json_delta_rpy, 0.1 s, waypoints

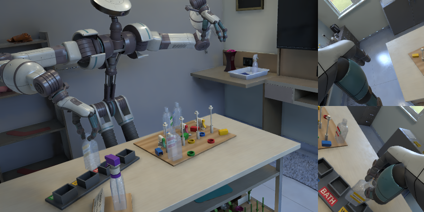R 628 -571 212, -1 1 -100, 88 48 0, 13, tips 21 41 153, 34 75 155, 9 74 154. L 544 365 468, 0 0 -100, -100 0 0, 119, tips 21 14 152, 30 -130 154, 6 -130 154. Base. Camera 1637 -1059 656, -72 63 -31, 68 73 -9

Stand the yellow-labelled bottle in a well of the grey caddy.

{"right": {"position": {"x": 7.1, "y": -28.5, "z": -9.5}, "rotation": {"roll": -0.6, "pitch": 0.0, "yaw": -4.2}, "grip": 0.00, "thumb": {"thumb_x": 1.9, "thumb_y": 12.8, "thumb_z": -3.8}, "index": {"index_x": -1.4, "index_y": -7.2, "index_z": -2.1}, "middle": {"middle_x": -0.4, "middle_y": -4.8, "middle_z": -1.9}}, "left": {"position": {"x": 0.5, "y": 0.3, "z": -0.3}, "rotation": {"roll": 0.1, "pitch": -0.1, "yaw": 0.0}}, "base": {"forward": 0.2, "left": 0.2, "turn_left": 0.0}}
